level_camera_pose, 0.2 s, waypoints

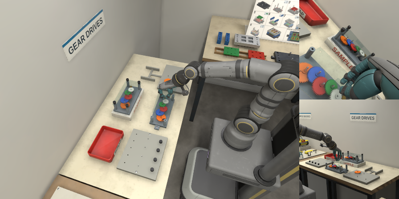R 69 698 625, 0 100 0, -95 -1 30, 2, tips 12 31 104, 20 44 106, 6 45 105. Base. Camera 791, -1 75 66, 100 1 0
R517674406500600500405499530002t500500500i500500500m500500500 B500500500

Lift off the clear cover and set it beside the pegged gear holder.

R519673420500600500405500530000t501510497i499494498m499496498
